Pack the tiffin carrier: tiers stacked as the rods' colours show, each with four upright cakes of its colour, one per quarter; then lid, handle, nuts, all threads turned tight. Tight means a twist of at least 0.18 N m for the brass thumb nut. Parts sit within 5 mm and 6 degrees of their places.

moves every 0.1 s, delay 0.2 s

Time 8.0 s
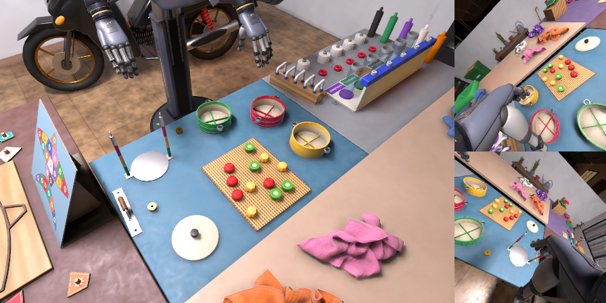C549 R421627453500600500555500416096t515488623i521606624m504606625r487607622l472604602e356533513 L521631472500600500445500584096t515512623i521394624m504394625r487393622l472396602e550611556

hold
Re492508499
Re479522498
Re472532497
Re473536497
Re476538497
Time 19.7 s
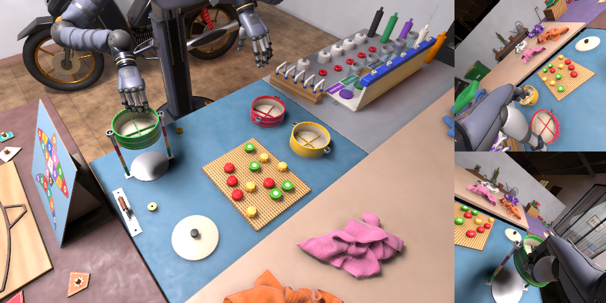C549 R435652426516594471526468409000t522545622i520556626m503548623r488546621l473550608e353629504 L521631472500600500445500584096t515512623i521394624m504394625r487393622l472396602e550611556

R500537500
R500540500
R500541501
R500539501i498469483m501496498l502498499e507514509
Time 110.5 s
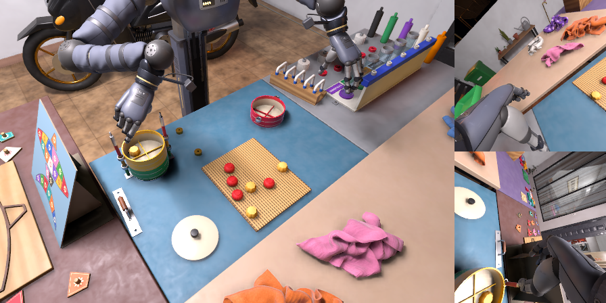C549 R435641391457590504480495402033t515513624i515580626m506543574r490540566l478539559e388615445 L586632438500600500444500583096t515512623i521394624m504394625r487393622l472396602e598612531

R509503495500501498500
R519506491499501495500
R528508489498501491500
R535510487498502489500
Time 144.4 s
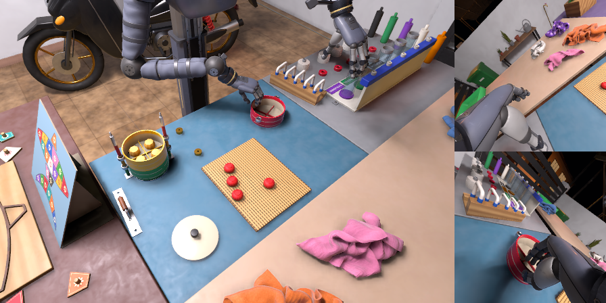C549 R528688481525597498597475493017t515530624i521563625m504562625r488563622l472564609e414652488 L586619439500600500445500583096t515512623i521394624m504394625r487393622l472396602e598600531

R500506500t500504500i500495500m500494500r500495500l500495500
Rt500504500i500495500m500494500r500495500l500495500
Rt500504500i500495500m500495499r500495500l500495500
R500500500t500504500i500495500r500496500l500497500
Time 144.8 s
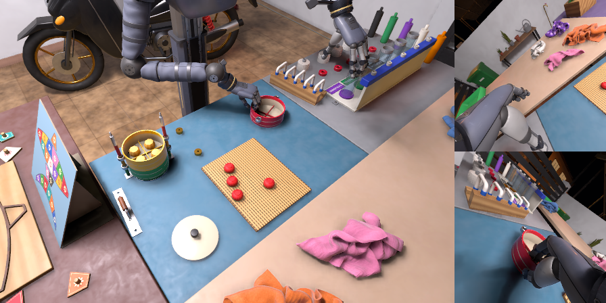C549 R528694481525597499597475493007t515534624i521558625m504555626r488557622l472558609e413652489 L586619439500600500445500583096t515512623i521394624m504394625r487393622l472396602e598600531

Rt501507498i500496499m500498499r500495500l501499500
Rt503523490i499488494m500495497r500496500l501498499
Rt505536480i498480489m501491495
Rt505538478i498478488m501491495l500497499
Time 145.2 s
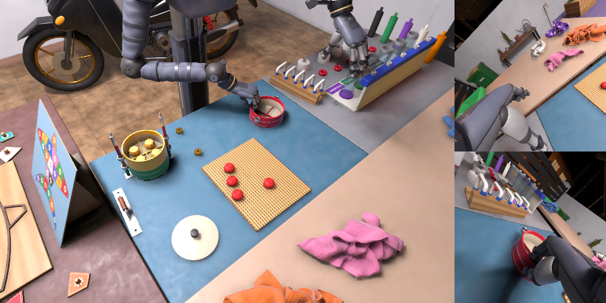C549 R528694481525597498597475493001t515536625i521554626m504550625r488551622l472555609e413652489 L586619439500600500445500583096t515512623i521394624m504394625r487393622l472396602e598600531

Ri498476488m501490495r501493497
Rt503535480
hold
Rt502536479
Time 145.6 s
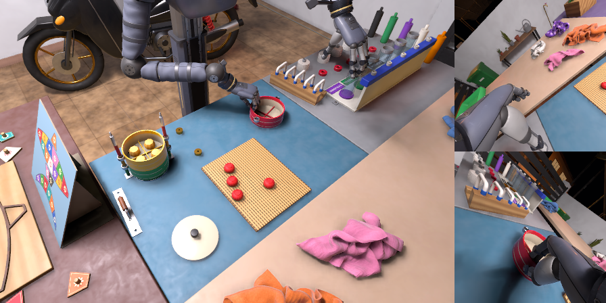C549 R528694481525597498597475493000t517541623i521555625m506549624r487548622l472554609e413653489 L586619439500600500445500583096t515512623i521394624m504394625r487393622l472396602e598600531

R500499500t501533482i499478489r501496498
Rt500526487i499482491m497493496r501497499
Rt499525488i499482492
R500499500
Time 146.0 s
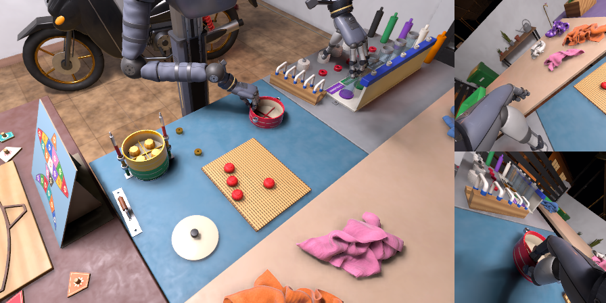C549 R528694481525597499597475493000t517540623i521554625m507548624r487546621l473552609e413653489 L586619439500600500445500583096t515512623i521394624m504394625r487393622l472396602e598600531

Rm500494497r501497498
hold
R500493500
R500483500
